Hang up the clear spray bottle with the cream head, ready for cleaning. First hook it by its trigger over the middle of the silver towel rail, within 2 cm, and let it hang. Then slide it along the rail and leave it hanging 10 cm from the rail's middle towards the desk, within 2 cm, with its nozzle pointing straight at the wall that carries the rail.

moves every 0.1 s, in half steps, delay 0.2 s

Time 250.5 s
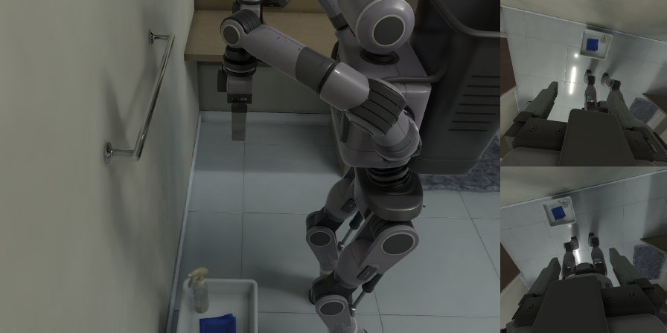C539 R504653562501600500500500600094e544611621 L500652472500600500501500600094e560616437

hold
R500504500 L500502500
R500510500e500510500 L500510500e500510500
R500522500e500522500 L500522500e500522500
R500532500e500534498 L500532500e500534500
R500540500e500540500 L500540500e500540500
R500548500e498544502 L500550500e500544498
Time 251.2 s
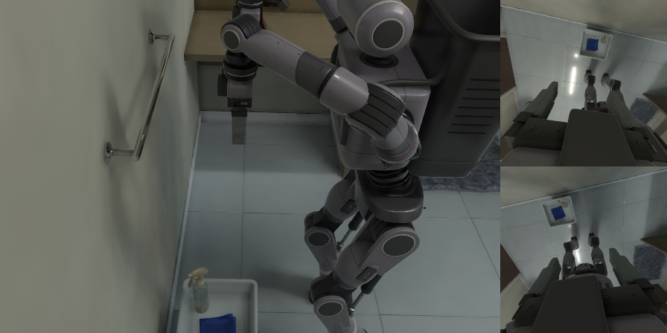C539 R504657562501600500500500600094e544613621 L500655472500600500501500600094e560619437

R500550500e498544502 L500552500e500546496
R500548500e498544502 L500548500e500546498
R500544500e500544500 L500544500e500544500
R500542500e500542500 L500542500e500542500
R500542500e500542500 L500542500e500542500
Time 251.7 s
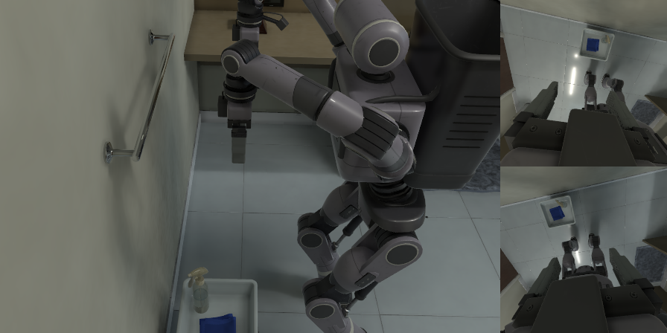C539 R504670562501600500500500600094e544624622 L500668472500600500501500600094e560630436

R500540500e500542500 L500540500e500542500
R500542500e500542500 L500540500e500542500
R500542500e500542500 L500542500e500542500
R500542500e500542500 L500542500e500542500
R500540500e500540500 L500540500e500542500
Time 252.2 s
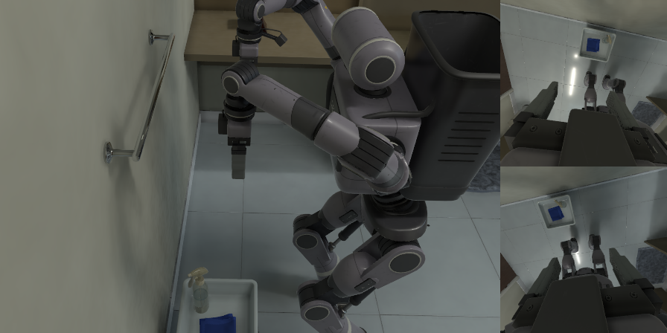C539 R504681562501600500500500600094e544636622 L500680472500600500501500600094e560642436

R500540500e500540500 L500540500e500540500
R500538500e502540500 L500538500e500540502
R500540500e500542500 L500540500e500542500
R500542500e500542500 L500542500e500542500
R500542500e500542500 L500544500e500542500
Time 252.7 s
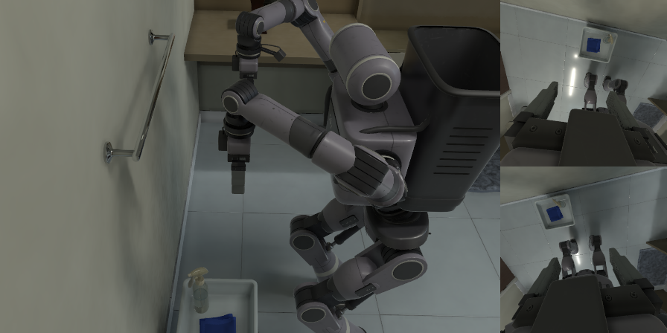C539 R504692562501600500500500600094e544647621 L500690472500600500501500600094e560653436

R500542500e500542500 L500542500e500540500
R500540500e500540500 L500540500e500540500
R500538500e502538500 L500536500e500538502
R500530500e502538496 L500530500e500538504
R500520500e502530496 L500520500e500530504
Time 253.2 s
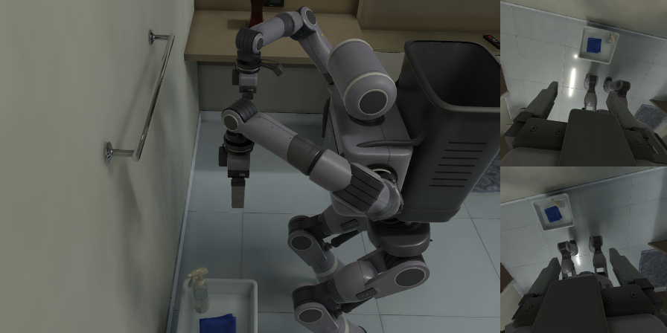C539 R504703562501600500500500600094e544658621 L500702472500600500501500600094e560664436

R500508500e502514498 L500508500e500514504
hold
L500502500
hold
hold
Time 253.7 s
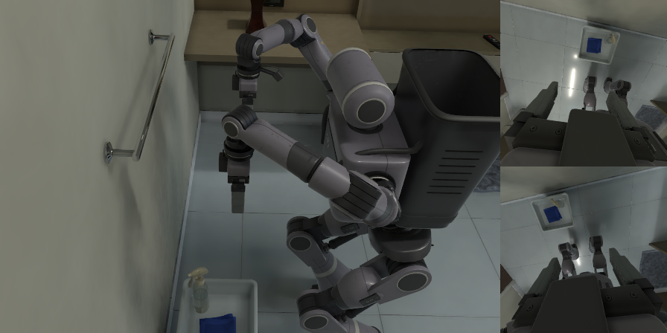C539 R504706562501600500500500600094e545664621 L500705472500600500501500600094e560670437

R497524494498498502470
R491546487495496506500
R486564482493494509500
R484576480493492513500e486516515
R482590476490490515500e484518515
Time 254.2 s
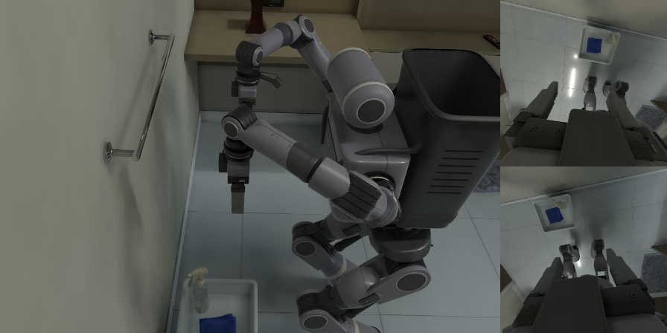C539 R503713560498600498498502600068e543665622 L499705472500600500501500600094e560670437

R479596472488488519500e483520512
R477598472488486521500e479524510
R477598472488484523500e479524506
R477598472487484525500
R477598472487486527500
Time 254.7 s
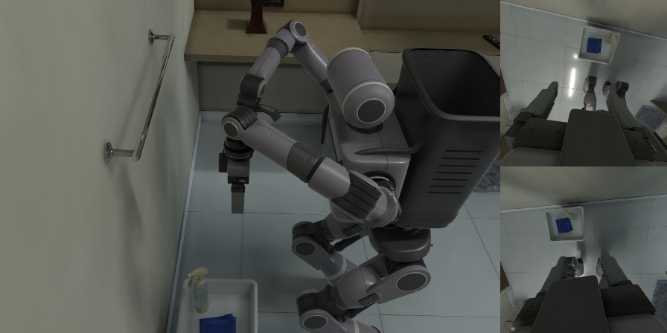C539 R498737553483598487486510598064e539671625 L499705472500600500501500600094e560670437

R475596471487486529500
R475596471489484529500
R475596471489484529500e465540470
R475596471491484531500e454562475
R475594471491486531500
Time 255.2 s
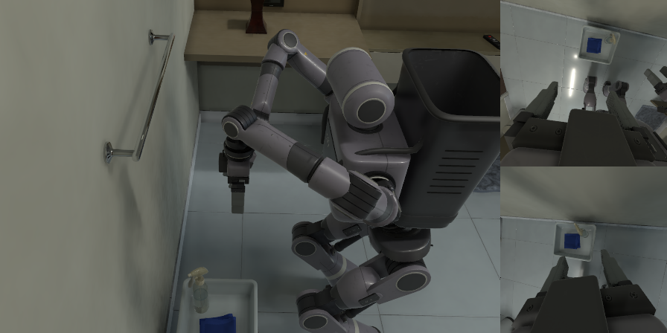C539 R492764545462588473468516594064e532677621 L500705472500600500501500600094e560670437

R475594469491486531500
R473596469491486531500
R473594469491488531500
R471592469493490531500
R471590469493490529500
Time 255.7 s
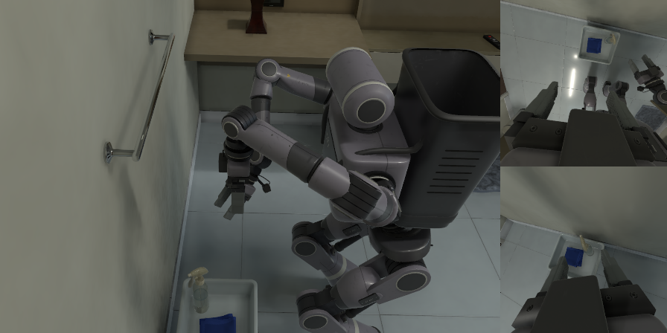C539 R486789537445573459452513587064e520701617 L499705472500600500501500600094e560670437

R471588471495492528500
R470582475495494526500
R472572477496494522500
R474564479496496518500e525596490
R474556481498498516500
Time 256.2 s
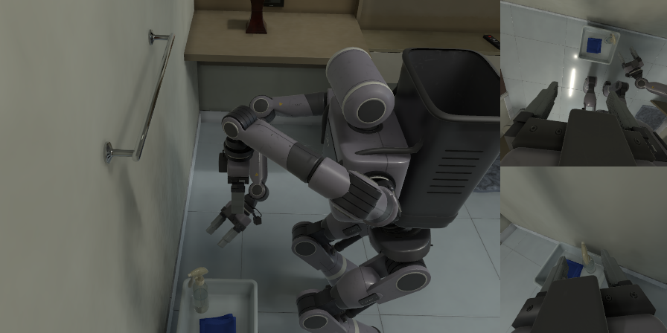C539 R479814529433554450442505582064e519739613 L499705472500600500501500600094e560670437

R477548486499500512500
R479536488499500508500
R483528490500500504500
R490516495
R496506500500500502500
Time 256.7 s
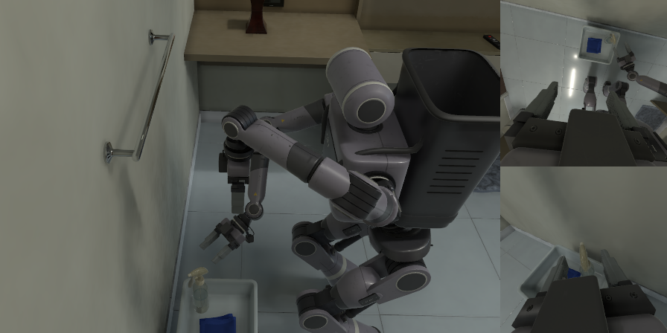C539 R474826525429548448441500581064e523753609 L499705472500600500501500600094e560670437

hold
hold
R493514491
R484530480498500498500
R480540474
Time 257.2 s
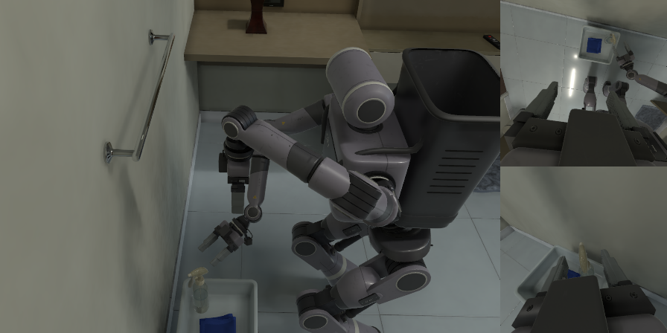C539 R473827524429547448441500581064e524755608 L500705472500600500501500600094e560670437

R478542478e523530450
R482540482
R483532484
R487524489
R491518493
